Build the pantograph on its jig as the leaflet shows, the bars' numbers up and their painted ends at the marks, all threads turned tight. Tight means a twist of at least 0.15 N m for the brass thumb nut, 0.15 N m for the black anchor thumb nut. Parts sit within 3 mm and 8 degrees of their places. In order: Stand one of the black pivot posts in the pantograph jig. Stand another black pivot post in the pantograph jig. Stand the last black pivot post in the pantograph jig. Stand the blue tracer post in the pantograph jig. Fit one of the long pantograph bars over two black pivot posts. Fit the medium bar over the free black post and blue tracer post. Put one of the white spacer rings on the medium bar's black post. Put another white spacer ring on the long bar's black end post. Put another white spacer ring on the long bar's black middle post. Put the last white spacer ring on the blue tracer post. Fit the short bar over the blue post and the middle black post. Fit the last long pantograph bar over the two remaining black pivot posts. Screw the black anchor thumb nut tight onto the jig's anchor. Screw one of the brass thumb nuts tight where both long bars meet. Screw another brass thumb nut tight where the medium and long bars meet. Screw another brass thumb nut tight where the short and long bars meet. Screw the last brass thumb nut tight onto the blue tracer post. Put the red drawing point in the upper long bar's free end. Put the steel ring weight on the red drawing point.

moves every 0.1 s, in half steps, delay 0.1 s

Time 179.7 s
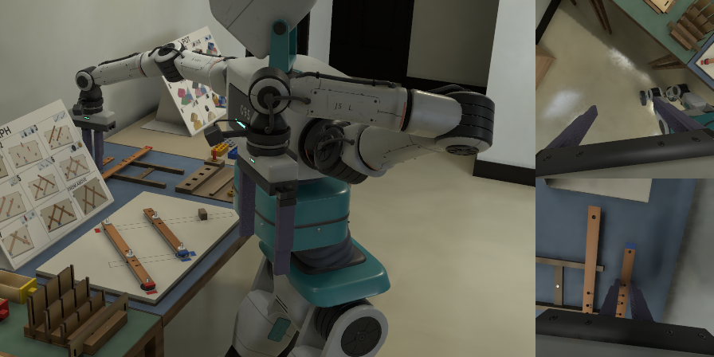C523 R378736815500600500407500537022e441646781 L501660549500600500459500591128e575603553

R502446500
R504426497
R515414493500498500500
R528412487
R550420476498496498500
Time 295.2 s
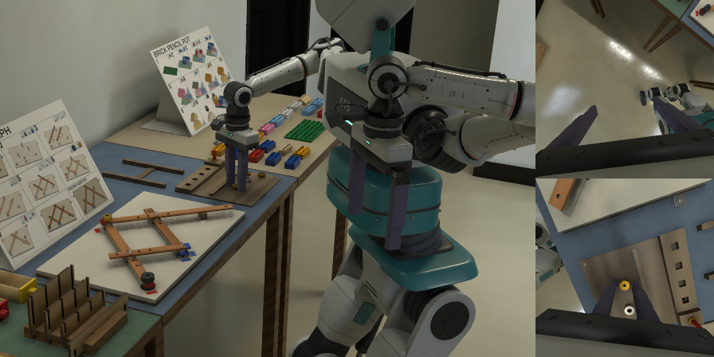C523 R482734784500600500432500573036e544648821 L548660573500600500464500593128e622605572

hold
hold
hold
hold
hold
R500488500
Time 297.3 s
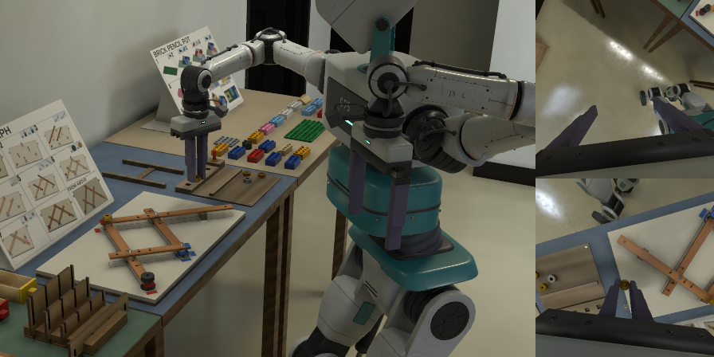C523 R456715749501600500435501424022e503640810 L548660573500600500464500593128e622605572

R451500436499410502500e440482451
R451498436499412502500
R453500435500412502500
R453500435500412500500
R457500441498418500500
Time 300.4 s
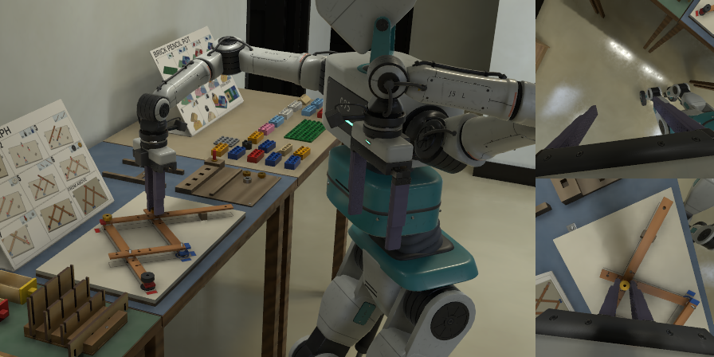C523 R435724720500600500562500421022e476640781 L548660573500600500464500593128e622605572

R500502500500594500500
R500502500500610502500e503496503
R500502500500612502500
R500500500500612500500
R500500500500612500500e500498500
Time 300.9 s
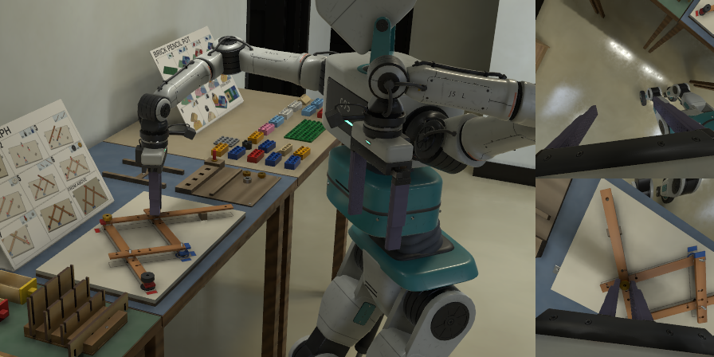C523 R435725720500600500490500400022e476640781 L548660573500600500464500593128e622605572

R500500500500612500500
R500500498500612500500
R500500498500610500500e500498498
R500500498500610500500
R500500498498612500500e500498500
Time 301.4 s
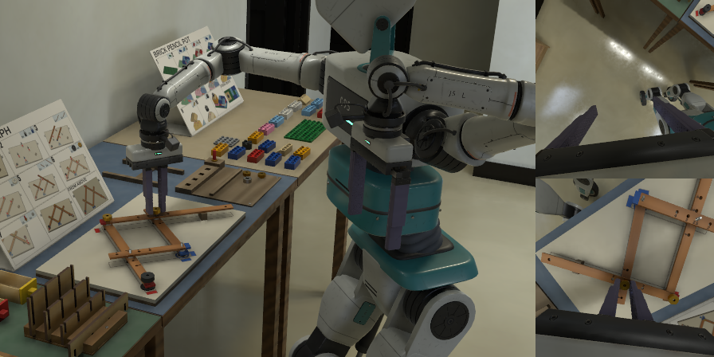C523 R435725720500600501405501469022e476640781 L548660573500600500464500593128e622605572

R500500498499612502500
R498500500500612500500
R498500500500612500500e500498498
R498500500500612500500
R500500500500612502500e500492498
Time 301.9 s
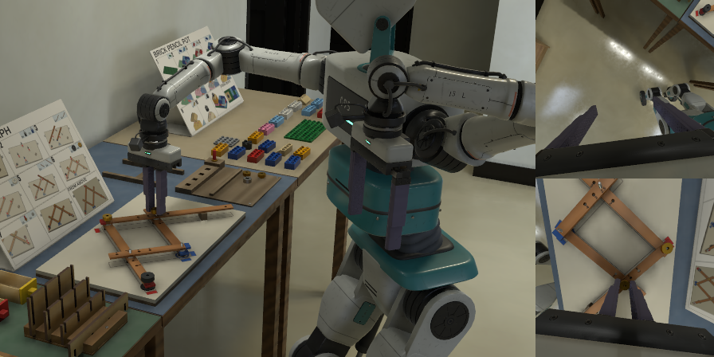C523 R435725720500600500420500560022e476640781 L548660573500600500464500593128e622605572

R500500500500612500500
R498500500500612500500
R498500500500612500500
R500500500500612500500e500500500
R500500500500612500500
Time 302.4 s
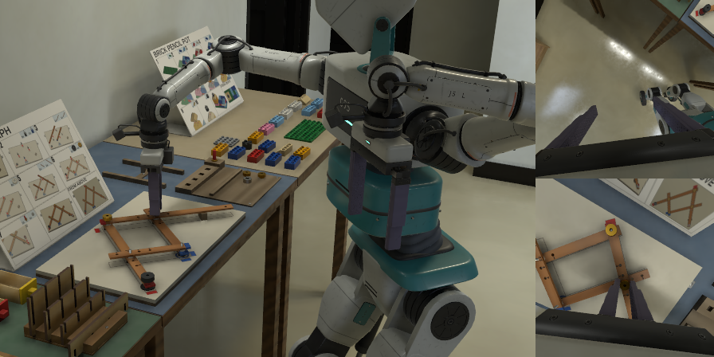C523 R435725720500600500513500599022e476640781 L548660573500600500464500593128e622605572

R500500500500610502500e500496500
R500500500500610502500
R500500500498612500500
R498500500498612500500e500494498
R500500500500606500510
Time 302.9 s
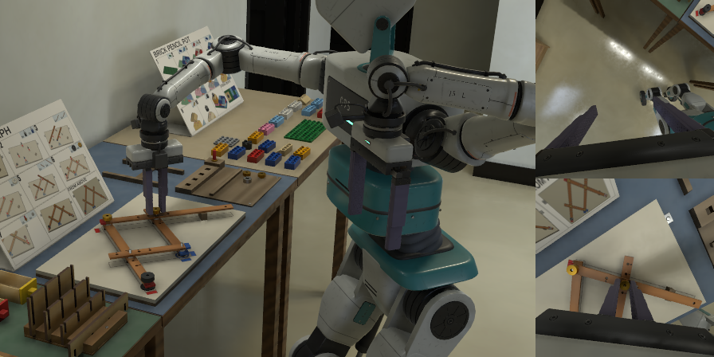C523 R435725720500600500592500538022e476639781 L548660573500600500464500593128e622605572

R500500500500580500500
R500500500500546500500
R500500500500520502500
hold
hold
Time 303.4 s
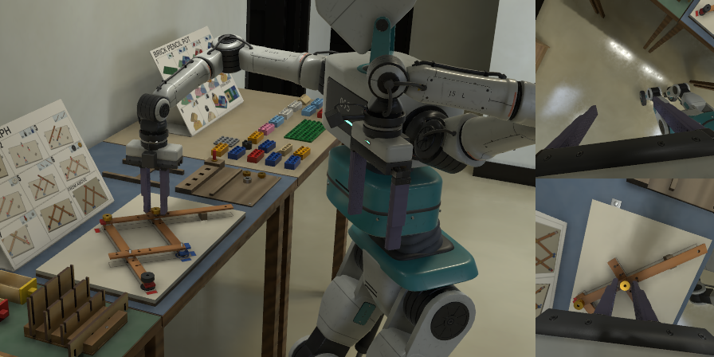C523 R435725720500600500597500477032e476639781 L548660573500600500464500593128e622605572

hold
hold
hold
R500500500500454500500
R500500500500406498500
R500500500500388498500e500496498
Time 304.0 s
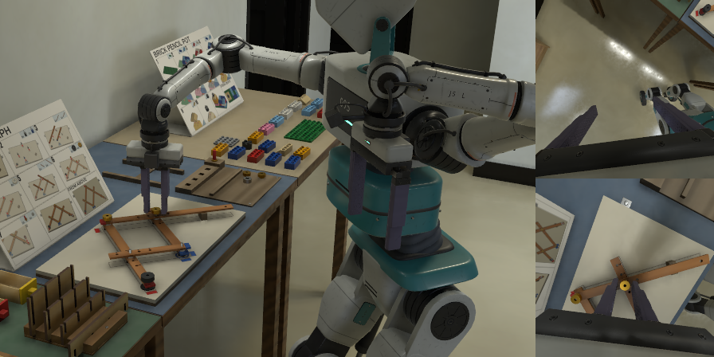C523 R435725720500600500600500501032e476639781 L548660573500600500464500593128e622605572

R500500498500386500500
R500498498500386500500
R500500500500386500500
R499500502500388500500e500498500
R500500502500388500500
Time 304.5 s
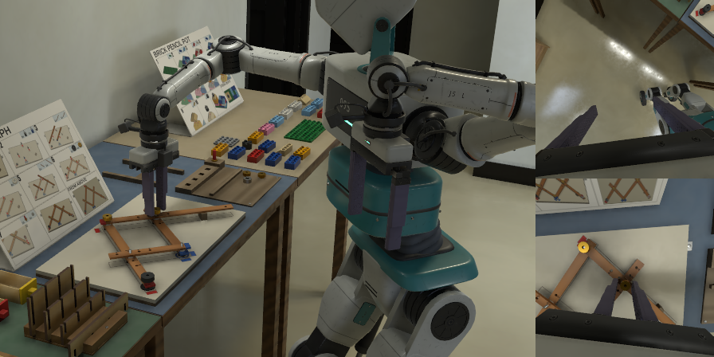C523 R435725720500600500547500588032e476640781 L548660573500600500464500593128e622605572

R500500500500386500500
R500500500500386500500e500502500
R500500500500388500500
R500500500500388500500
R500500500500386500500e500498498
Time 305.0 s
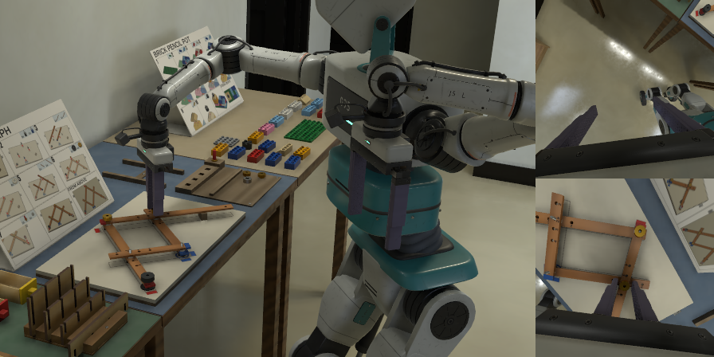C523 R435724720500600500445500584032e476640781 L548660573500600500464500593128e622605572

R500500500500386500500
R500500500500386500500
R500500500500386500500e500496498
R500500500500388500500
R500498500500388500500
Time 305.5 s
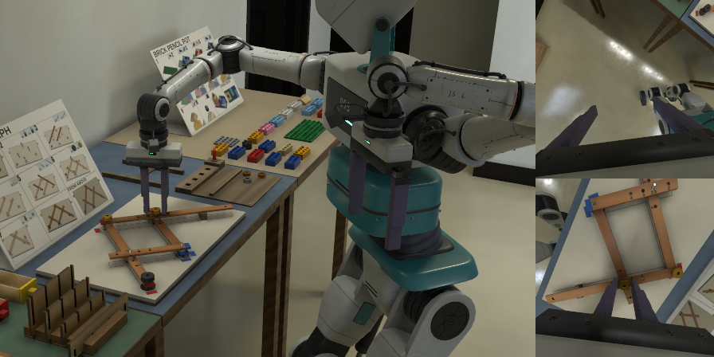C523 R435724720500600500400500492032e476639781 L548660573500600500464500593128e622605572

R500500500500386500500
R500500500500386500500e500500500
R500500500500388500500
R500500500498388500500
R500500500498386500500e503498503
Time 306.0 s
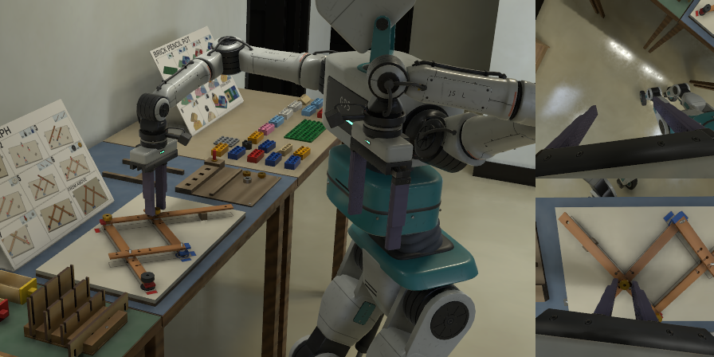C523 R435724720501600500459500409032e476640781 L548660573500600500464500593128e622605572

R500500500500386500500
R500500500500386500500
R500500500500392500468e500498498
R500500500500422500500
R500498498500454500500
